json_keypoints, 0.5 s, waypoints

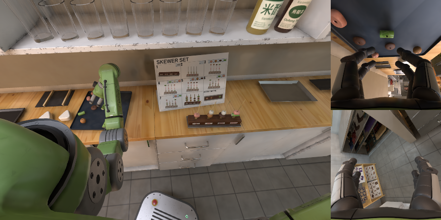R 215 -615 101, -44 -61 -66, -1 74 -68, 126, tips 18 -74 147, 18 74 147, -18 74 147, -18 -74 147. L 473 574 78, -11 57 -82, -98 -18 0, 48, tips 18 32 147, 18 -32 147, -18 -32 147, -18 32 147. Base. Head 19 52. Camera 103 26 667, 58 20 -79, 33 -94 0
{"right": {"points": [267.6, -541.5, 180.3, 215.3, -668.5, 150.6, 213.8, -560.7, 51.9], "thumb": [18.4, -73.9, 146.7], "index": [18.4, 73.8, 146.7], "middle": [-18.4, 73.8, 146.7], "ring": [-18.4, -73.7, 146.7]}, "left": {"points": [486.0, 506.3, 176.6, 439.9, 568.0, 78.6, 506.3, 580.3, 78.4], "thumb": [18.1, 31.9, 147.0], "index": [18.4, -31.7, 146.7], "middle": [-18.4, -32.2, 146.6], "ring": [-18.4, 32.1, 146.7]}, "base": [0.0, 0.0, 0.000], "head": [0.340, 0.912]}

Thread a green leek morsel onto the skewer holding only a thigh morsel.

{"right": {"points": [267.7, -541.7, 180.0, 215.4, -668.7, 150.5, 213.9, -561.0, 51.7], "thumb": [18.4, -73.8, 146.7], "index": [18.4, 73.6, 146.7], "middle": [-18.4, 73.6, 146.7], "ring": [-18.4, -73.6, 146.7]}, "left": {"points": [484.1, 508.6, 142.0, 438.4, 569.7, 43.4, 504.8, 582.3, 43.6], "middle": [-18.4, -32.3, 146.9], "ring": [-18.4, 32.2, 146.9]}, "base": [0.1, 0.0, 0.000], "head": [0.342, 0.912]}
